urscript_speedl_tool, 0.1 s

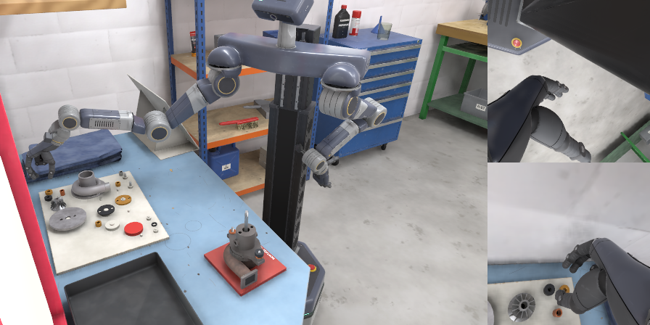R -678 753 1169, 0 99 -15, -100 0 2, 37, tips 15 21 124, 24 73 125, 6 73 125, -10 40 66, -21 39 59. L 396 860 1440, 73 14 67, 27 -96 -10, 96, tips 15 12 123, 21 -106 124, 4 -106 125, -13 -107 122, -28 -104 102. Base. Camera 869, 2 50 86, 100 -3 0

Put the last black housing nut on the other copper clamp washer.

speedl(in_tool([-0.013, -0.005, 0.066, 0.02, -0.01, -0.17]), a=5) # right
rq_move(156) # right
set_thumb([0.000, 0.000, 0.000]) # right
set_index([0.000, 0.000, 0.000]) # right
set_middle([0.000, 0.000, 0.000]) # right
set_ring([0.000, 0.000, 0.000]) # right
set_little([0.000, 0.000, 0.000]) # right
speedl(in_tool([0.000, 0.000, 0.000, 0.00, 0.00, 0.00]), a=5) # left
rq_move(0) # left
set_thumb([0.000, 0.000, 0.000]) # left
set_index([0.000, 0.000, 0.000]) # left
set_middle([0.000, 0.000, 0.000]) # left
set_ring([0.000, 0.000, 0.000]) # left
set_little([0.000, 0.000, 0.000]) # left
set_base([0.000, 0.000, 0.00])
